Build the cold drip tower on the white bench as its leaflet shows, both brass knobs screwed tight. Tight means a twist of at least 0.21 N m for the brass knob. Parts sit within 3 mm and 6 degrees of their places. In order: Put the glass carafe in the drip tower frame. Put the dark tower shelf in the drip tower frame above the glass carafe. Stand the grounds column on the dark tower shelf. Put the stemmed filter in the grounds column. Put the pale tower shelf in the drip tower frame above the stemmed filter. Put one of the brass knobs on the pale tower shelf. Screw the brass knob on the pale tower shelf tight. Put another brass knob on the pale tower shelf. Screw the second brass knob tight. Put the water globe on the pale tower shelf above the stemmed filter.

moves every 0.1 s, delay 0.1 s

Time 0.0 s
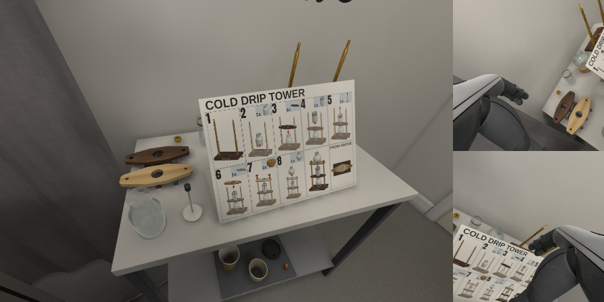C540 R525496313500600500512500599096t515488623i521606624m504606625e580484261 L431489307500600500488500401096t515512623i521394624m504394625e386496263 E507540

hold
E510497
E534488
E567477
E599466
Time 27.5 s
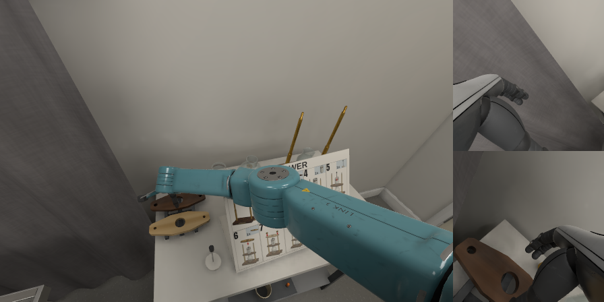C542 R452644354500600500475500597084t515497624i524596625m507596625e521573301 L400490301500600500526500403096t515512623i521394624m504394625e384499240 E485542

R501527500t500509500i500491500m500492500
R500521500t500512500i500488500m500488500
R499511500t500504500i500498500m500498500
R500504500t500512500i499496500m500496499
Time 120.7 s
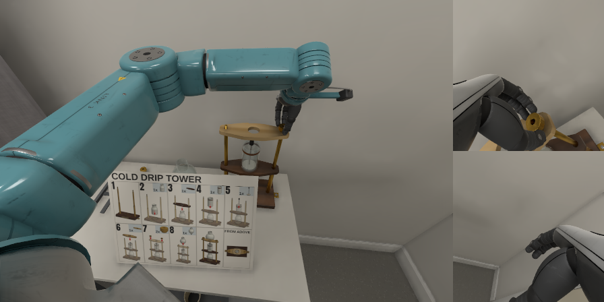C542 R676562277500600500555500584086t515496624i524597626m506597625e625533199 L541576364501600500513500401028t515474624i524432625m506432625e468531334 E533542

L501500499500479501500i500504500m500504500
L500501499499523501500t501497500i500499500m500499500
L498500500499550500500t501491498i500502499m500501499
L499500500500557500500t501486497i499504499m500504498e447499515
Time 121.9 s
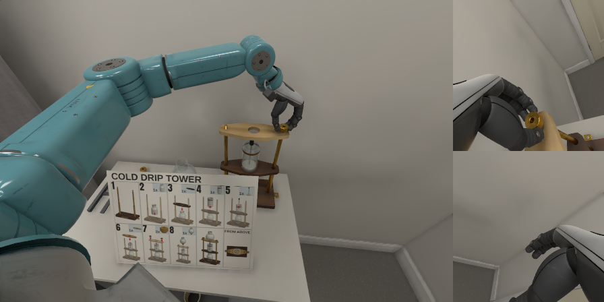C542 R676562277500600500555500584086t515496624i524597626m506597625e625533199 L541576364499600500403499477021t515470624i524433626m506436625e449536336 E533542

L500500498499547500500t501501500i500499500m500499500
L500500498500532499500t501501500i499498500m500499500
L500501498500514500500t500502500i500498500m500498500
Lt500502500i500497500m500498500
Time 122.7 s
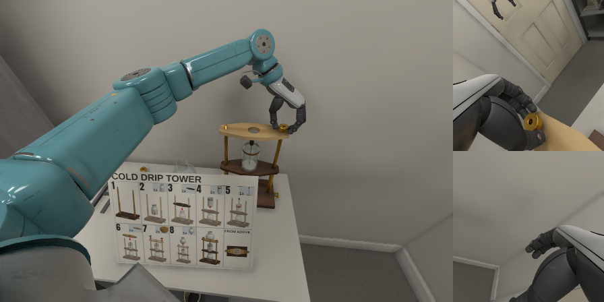C542 R676562277500600500555500584086t515496624i524597626m506597625e625533199 L541576363500600500405500530028t515474624i524430626m506432625e461539336 E533542

L499500501500457500500t500501500i500501500e466490503
L499499500500452499500t500502500m500499500
L500500499500452499500
L501500499500450500500e497493499
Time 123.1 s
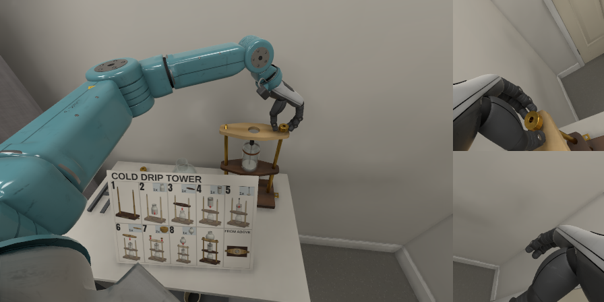C542 R676562277500600500555500584086t515496624i524597626m506597625e625533199 L541576364499600500407500464030t515475624i524430626m506431625e449535336 E533542

L501500499499448500500
L501500500500445499500
L500500501500443500500
L500500500500442500500e543493494
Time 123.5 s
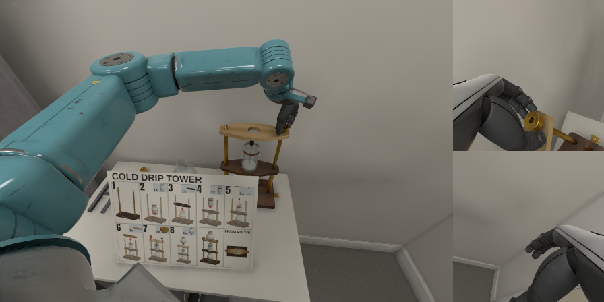C542 R676562277500600500555500584086t515496624i524597626m506597625e625533199 L541577364500600499459499409030t515476624i524431626m506431625e457533336 E533542

L501499500500442500500i500501500e549489489
L500500500500442501500t500496500i500505500m500505500
L500499500500443501500i500505500
L500501498500471501500t500501500i500505500m500505500
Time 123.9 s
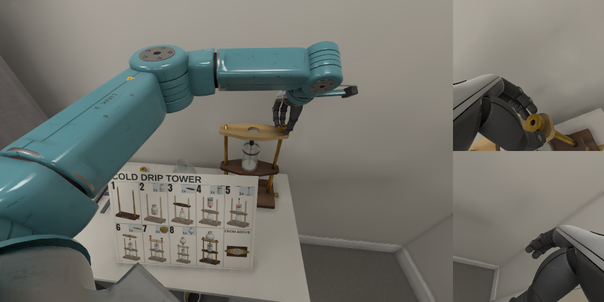C542 R676562277500600500555500584086t515496624i524597626m506597625e625533199 L541576364501600500530499405027t515475624i524433626m506433625e472530332 E533542

L500501499500515501500t501497499i500501499m500500499
L498501500500546501500t501493498i500503498m500501498e457495515
L498500499500556500500t501487497i499505498m500504498
L499500499499557500500
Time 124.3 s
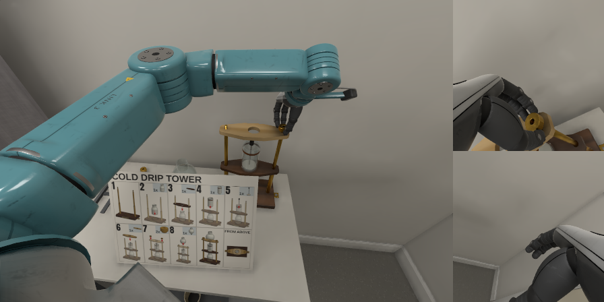C542 R676562277500600500555500584086t515496624i524597626m506597625e625533199 L541577364500600500505500400023t516473624i524435625m506436624e472531333 E533542

L500500500499558500500t500489498i499507499m500504499
L500500500499556500500i499509498m500505498e462508505
L500500499500554500500t500489497
L500500499499552500500m500506498
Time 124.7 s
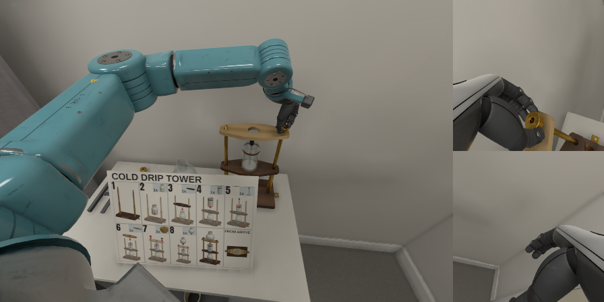C542 R676562277500600500555500584086t515496624i524597626m506597625e625533199 L541576363499600500431500428021t516470624i524434625m506436624e453532336 E533542

L500500499499550500500
L500500499499549499500t500493498i499507498m500505498
L500500499499549499500t500498500i500502500m500502500
L500500499499548500500t500501500i500499500m500499500
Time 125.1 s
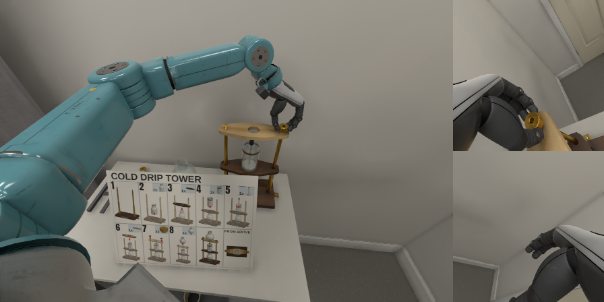C542 R676562277500600500555500584086t515496624i524597626m506597625e625533199 L541576364500600501400500491021t515470624i524434625m506435624e450537336 E533542

L500500499499522500500t501501500i500499500
L500501499499483500500t500502500i500498500m500498500e487494501
L499500499500458500500m500498500
L499500499500452500500t500501500i500498500
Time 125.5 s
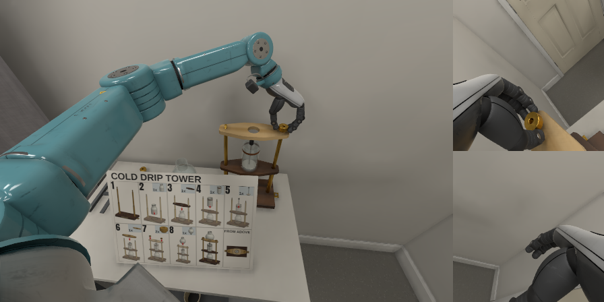C542 R676562277500600500555500584086t515496624i524597626m506597625e625533199 L541576364499600500400499501025t515473624i524432626m506433625e455539336 E533542

L500500499500451499500
L500500500500450499500m500500499e501494500
L500499500500447499500m500500499
L501500500500444500500
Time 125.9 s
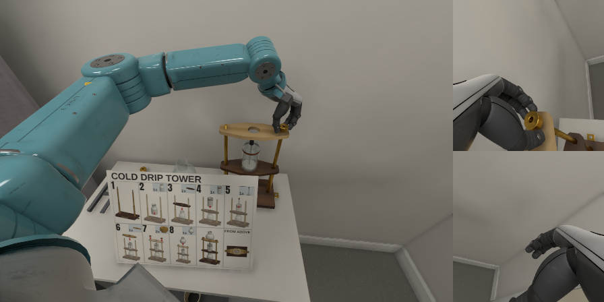C542 R676562277500600500555500584086t515496624i524597626m506597625e625533199 L540576363499600500424500435027t515473624i524431626m506432624e449534336 E533542

L501499501500443500500m500501500
L501500500500443500500t501501500m500500501e545490492
L501500500500443500500t501499501i500503500
L500500500501442501500t500497501i500506500m500503501e555495483
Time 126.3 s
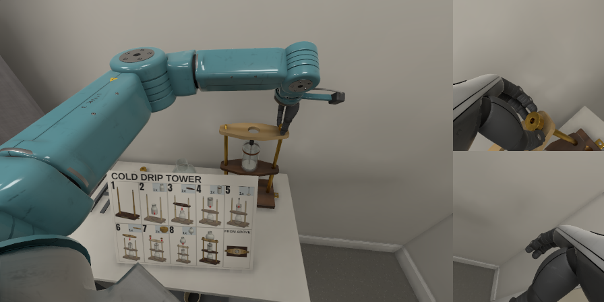C542 R676562277500600500555500584086t515496624i524597626m506597625e625533199 L541577364501600499495499400028t515474624i524431626m506432625e463531335 E533542

L500500499500447501500t500501501m500504501
L501500499500484501500t500501500m500504500
L500501500500527501500t502494498i499501499m500500499
L498500500500551500500t501490498i499503499m500501499e452498517
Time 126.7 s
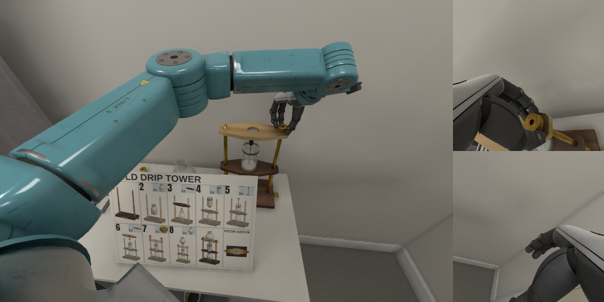C542 R676562277500600500555500584086t515496624i524597626m506597625e625533199 L541577364500600500537500407025t514475625i524435626m506435625e479531330 E533542

L499500499499556500500t501487497i499505498m500502498
L500500499499557500500t500486496i499507498m500504498e449502510
L500500500499557500500
L499499500499556500500t500487497i499509498m500505499
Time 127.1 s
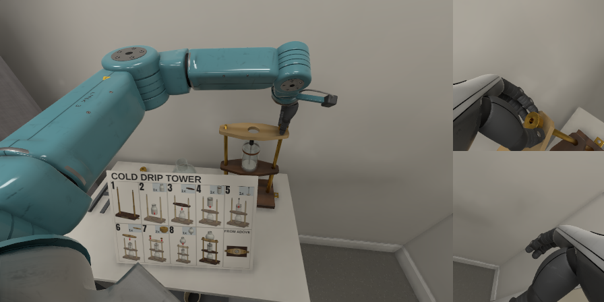C542 R676562277500600500555500584086t515496624i524597626m506597625e625533199 L541577363499600500459500409021t516471624i524435625m506435624e460531335 E533542

L500500500499554499500
L500500500499551499500
L500500500500549499500t500489497i498509498
L500500500500549500500t500494499i499505499m500503499
